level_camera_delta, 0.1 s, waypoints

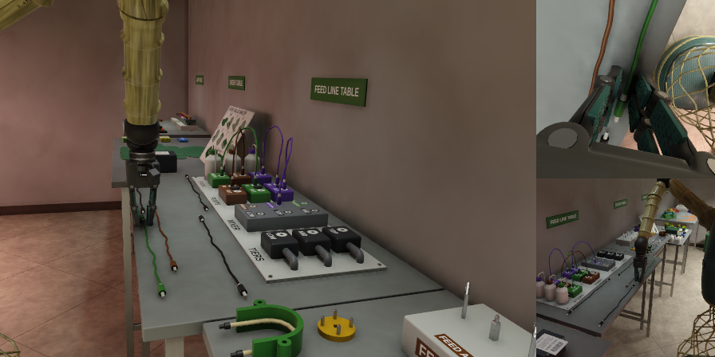R -308 359 1087, -1 100 0, -94 -1 -34, 20. Camera 378, 1 22 98, 100 -4 0

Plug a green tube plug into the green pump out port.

R500501500500500500488
